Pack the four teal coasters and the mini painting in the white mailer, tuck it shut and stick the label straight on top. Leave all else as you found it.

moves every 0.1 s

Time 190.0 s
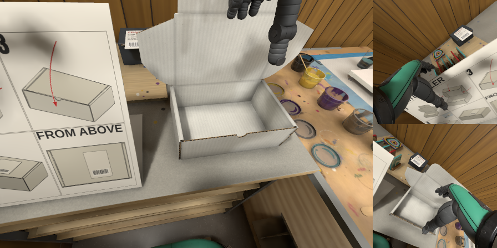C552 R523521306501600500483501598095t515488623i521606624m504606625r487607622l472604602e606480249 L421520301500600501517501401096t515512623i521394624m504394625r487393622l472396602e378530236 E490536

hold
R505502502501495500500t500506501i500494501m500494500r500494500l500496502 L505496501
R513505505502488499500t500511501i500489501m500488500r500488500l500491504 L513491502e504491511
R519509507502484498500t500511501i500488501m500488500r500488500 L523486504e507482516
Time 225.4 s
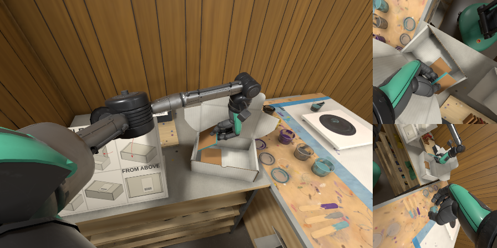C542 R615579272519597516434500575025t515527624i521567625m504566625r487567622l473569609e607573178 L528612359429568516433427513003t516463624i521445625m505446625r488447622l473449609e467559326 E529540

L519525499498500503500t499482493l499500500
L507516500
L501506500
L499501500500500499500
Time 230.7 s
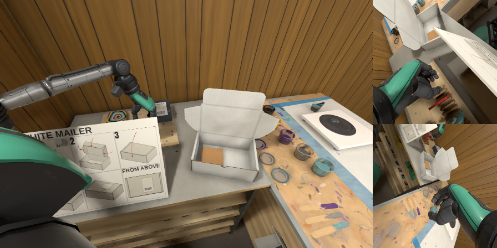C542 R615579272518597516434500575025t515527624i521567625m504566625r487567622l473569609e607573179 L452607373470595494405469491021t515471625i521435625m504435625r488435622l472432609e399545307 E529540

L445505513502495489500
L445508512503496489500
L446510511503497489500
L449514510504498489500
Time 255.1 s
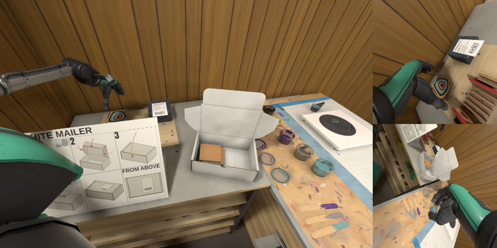C542 R615579272519597516434500575025t515527624i521567625m504566625r487567622l473569609e607573179 L416602407492600506475503403096t515513623i521394624m504394626r487393622l472395602e392537299 E529540

L472531536499483494500
L475535533499482496500
L480538529499481497500
L485542522499481498500
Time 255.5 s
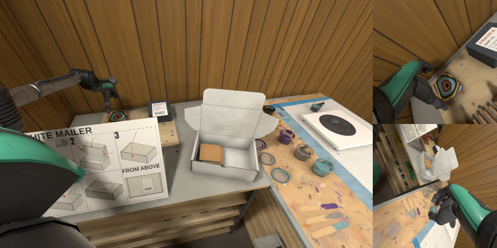C542 R615579272519597516434500575025t515527624i521567625m504566625r487567622l473569609e607573178 L406616420498600502501502400096t515513623i521394624m504394626r487393622l472395602e404546311 E529540

L491542514500483499500
L496537507502488499500
L500528502502493499500
L501515500501497500500
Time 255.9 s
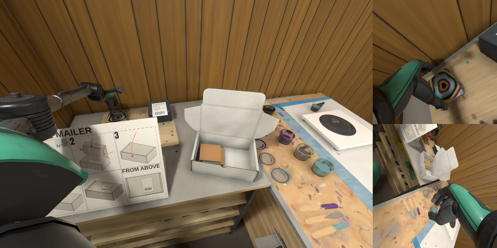C542 R615580272519597516434500575025t515527624i521567625m504566625r487567622l473569609e607573178 L404630423500600503517503401096t515513623i521394624m504394626r487393622l472395602e414555317 E529540

hold
hold
hold
hold
hold
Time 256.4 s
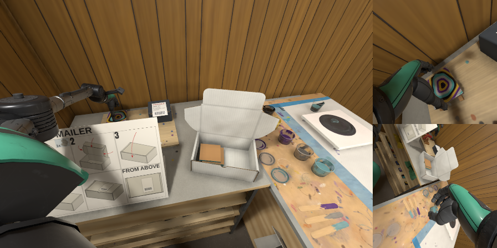C542 R615580272519597516434500575025t515527624i521567625m504566625r487567622l473569609e607573179 L404630423499600503517503401096t515513623i521394624m504394626r487393622l472395602e414555317 E529540

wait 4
Lt500503499i500496498m500498499r500500499
Lt499510495i500487493m500491495r500495497l500498499
Lt499517491i500481488m500487492r500487492l499493495
Lt502519486i500483487m500481486r500484490l498485488
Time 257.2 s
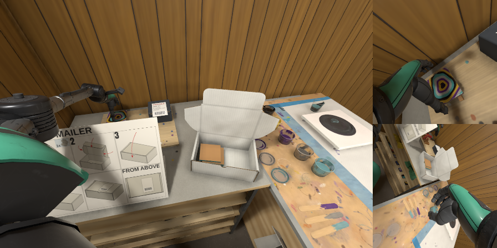C542 R615580272519597516434500575025t515527624i521567625m504566625r487567622l473569609e607573179 L404630423499600503517503401096t514523618i521382617m504386621r487387618l472393601e414555317 E529540

Lt500513489i500489490m500487490r500485489l498484486
Li500494494m500490491
Lt499502497m500495496r500493493
Ll499496495
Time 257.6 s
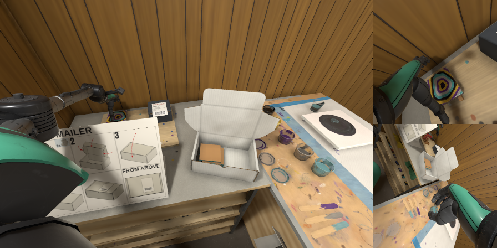C542 R615580272519597516434500575025t515527624i521567625m504566625r487567622l473569609e607573179 L404630423499600503517503401096t515536607i521371607m504371609r487372607l470378588e414555317 E529540

hold
L497500499500499500500 B499501498
L494500497500498500500 B498502494
L489500494500498500500 B497503489
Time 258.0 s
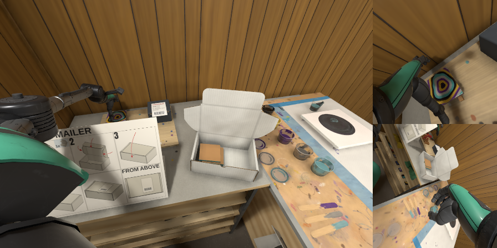C542 R615580272518597516434500575025t515527624i521567625m504566625r487567622l473569609e607573178 L403630422499600503518503402096t515536606i521370607m504370608r487369604l469376585e413555317 E529540

L485499491500497500500 B497504486
L483499489500496500500 B496505483
L481500488500496500500 B495505480
L481500487500496500500 B494506478
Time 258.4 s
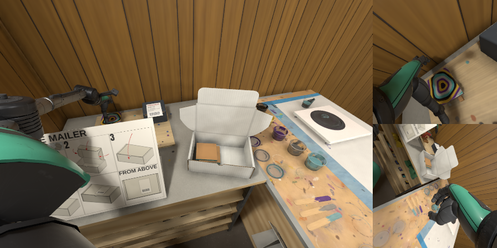C542 R615580272519597516434500575025t515527624i521567625m504566625r487567622l473569609e607573178 L396630418499600503523503403096t515536606i521370607m504370608r487369604l469376585e408553313 E529540

L480499486500496500500 B494506479
L481499487500496500500 B495506479
L482500488500496500500 B495506480
L486500490500497500500 B496505483
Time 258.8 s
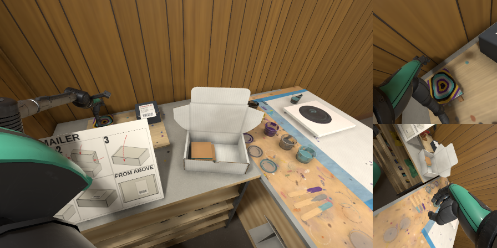C542 R615579272519597516434500575025t515527624i521567625m504566625r487567622l473569609e607573179 L389630413499600504528504404096t515536606i521370607m504370608r487369604l469376585e403551310 E529540

L488500491499498500500 B496504487
L492499493500498500500 B497503490
L497499496500499500500 B498502494
hold
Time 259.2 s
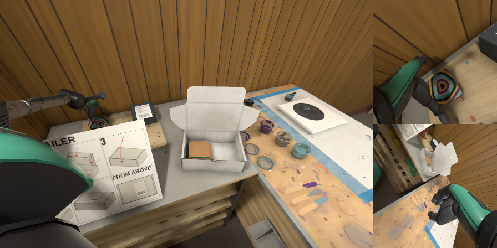C542 R615579272519597516434500575025t515527624i521567625m504566625r487567622l473569609e607573179 L385630410499600503531504405096t515536606i521370607m504370608r487369604l469376585e400549308 E529540

L500500500
hold
hold
hold
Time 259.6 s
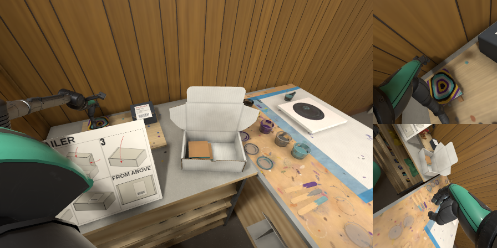C542 R615580272518597516434500575025t515527624i521567625m504566625r487567622l473569609e607573178 L385630410499600503531503405096t515536606i521370607m504370608r487369604l469376585e400549307 E529540

L498512500500498500500t500498503i500503503m500503503r500502503l501503504
L498524500500495500500t500492507i500508507m500508507r500508508l502508508
L499527500500495500500t500488510i500512510m500512510r500511510l502511511
L498520500501496500500t500489507i500512509m500513509r500513509l501505505
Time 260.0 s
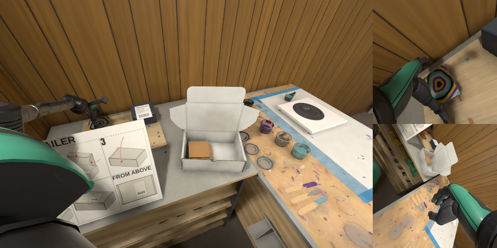C542 R615580272519597516434500575025t515527624i521567625m504566625r487567622l473569609e607573179 L384638410499600503536503407096t515529613i521378614m504377615r487377612l472385595e404554310 E529540

L498510500t501492505i500507505m500506504r500507504l500505504
L499503500500499500500i500506504m500506504r500506504l500503502
Lt500497502m500503502
Lt500501500i500506503m500505503r500505503l500503502
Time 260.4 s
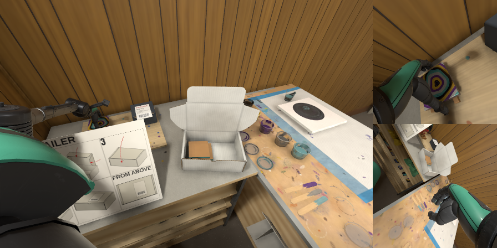C542 R615579272519597516434500575025t515527624i521567625m504566625r487567622l473569609e607573179 L384640410499600503538503407096t515520619i521387620m504387622r487386618l472390598e406556311 E529540

Lt500501499i500507504m500505503r500506503l500505504
Lt500498501m500505503r500506503
Lt500494503i500505503m500505502r500505502l500505503
Li500505502m500506501r500505501l500504503
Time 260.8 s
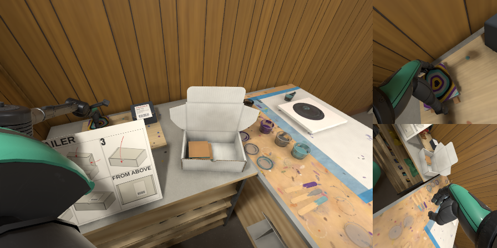C542 R615580272519597516434500575025t515527624i521567625m504566625r487567622l473569609e607573178 L384640410499600503537503407096t515518620i521394624m504393625r487393621l472396602e406556310 E529540

Lt500495503i500505501m500505500r500505500
Lt500496502i500499500m500505500r500505500
Lt500500499m500505500r500505500l500504502
Lt500500499m500505500r500506500l500505502
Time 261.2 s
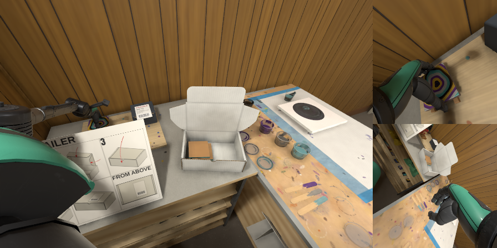C542 R615580272519597516434500575025t515527624i521567625m504566625r487567622l473569609e607573179 L384640410499600503537503407096t515516622i521395624m504399625r487399621l472401605e405556311 E529540

Lt500495502i500505501m500501500r500501500l500502501
Lt499489504i500507502r500501500
Lt499484505i500508502m500500501r500501500
Lt500485504i500505501m500502500
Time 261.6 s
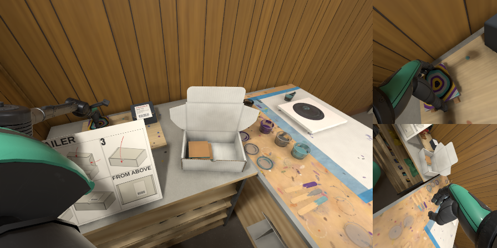C542 R615580272519597516434500575025t515527624i521567625m504566625r487567622l473569609e607573179 L384640410499600503537503407096t515515622i521398625m504399625r487399621l472404606e405556311 E529540

Lt500487503m500503500r500503501
hold
Li500506502
Lt499489503
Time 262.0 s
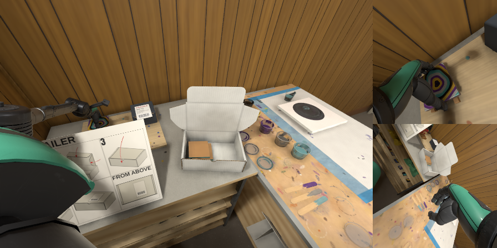C542 R615580272519597516434500575025t515527624i521567625m504566625r487567622l473569609e607573179 L384640410499600503538503407096t515514622i521398625m504399625r487399621l472403606e406556310 E529540

hold
L500499500
L500498500
L500495500
L500493500
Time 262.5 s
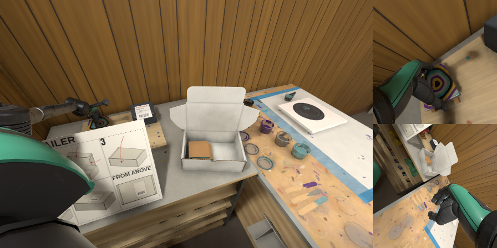C542 R615580272519597516434500575025t515527624i521567625m504566625r487567622l473569609e607573178 L384639410499600503537503407096t515514622i521398625m504399625r487399621l472403606e405555310 E529540

L500491500
L500489499
L503484498
L508479497
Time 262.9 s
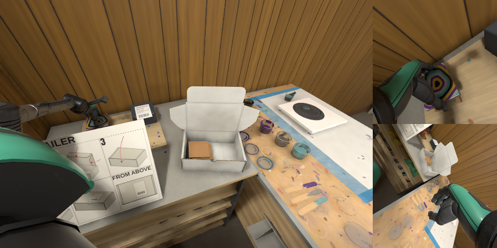C542 R615580272519597516434500575025t515527624i521567625m504566625r487567622l473569609e607573178 L384635410499600503537504407096t515514622i521398625m504399625r487399621l472403606e402552309 E529540

L521475493500501501500
L533473488
L543474484500501502500
L547475482
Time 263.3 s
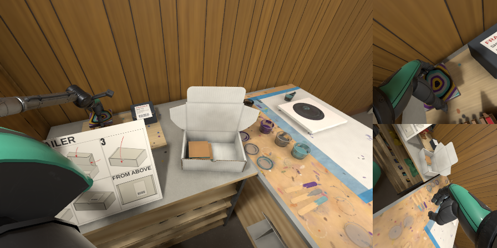C542 R615580272519597516434500575025t515527624i521567625m504566625r487567622l473569609e607573179 L396624405497600504536505407096t515514622i521398625m504399625r487399621l472403606e395543303 E529540

L550477481500500502500
L550478481
L551480480499501501500
L551481480498501501500
